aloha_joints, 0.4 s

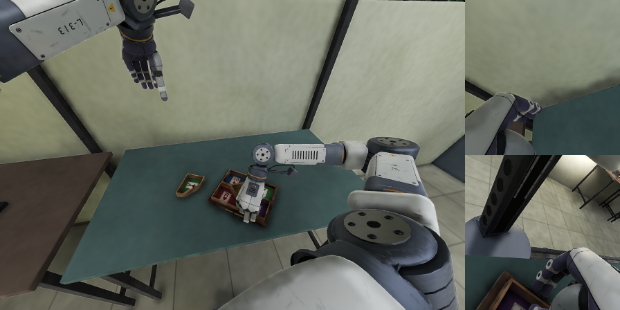R joints 53 75 -69 124 109 -75 -83, 318 -254 41, 3 -2 -100, -56 83 -4, 16, tips 15 32 124, 24 63 125, 7 63 125, -10 41 64, -21 40 56. L joints 118 -6 -85 55 -101 90 -120, 615 -111 410, 0 0 -100, -100 0 0, 96, tips 15 12 123, 21 -106 124, 4 -106 125, -13 -107 122, -28 -104 102. Torso joints 599. Base. Camera 121 -45 563, 63 -40 -66, -54 -84 0
[2.059, -0.099, -1.480, 0.956, -1.760, 1.567, -2.093, 1.00, 0.015, 0.012, 0.123, 0.021, -0.106, 0.124, 0.004, -0.106, 0.125, -0.013, -0.107, 0.122, -0.028, -0.104, 0.102, 0.918, 1.317, -1.198, 2.167, 1.900, -1.317, -1.452, 0.17, 0.015, 0.032, 0.124, 0.024, 0.063, 0.125, 0.007, 0.063, 0.125, -0.010, 0.041, 0.064, -0.021, 0.040, 0.056, 0.599, 0.000, 0.000, 0.000]

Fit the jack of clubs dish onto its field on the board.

[2.059, -0.099, -1.480, 0.956, -1.760, 1.567, -2.093, 1.00, 0.015, 0.012, 0.123, 0.021, -0.106, 0.124, 0.004, -0.106, 0.125, -0.013, -0.107, 0.122, -0.028, -0.104, 0.102, 0.984, 1.258, -1.140, 2.132, 1.913, -1.282, -1.192, 0.17, 0.015, 0.031, 0.124, 0.024, 0.063, 0.126, 0.007, 0.063, 0.125, -0.010, 0.041, 0.065, -0.022, 0.040, 0.060, 0.599, 0.000, 0.000, 0.000]
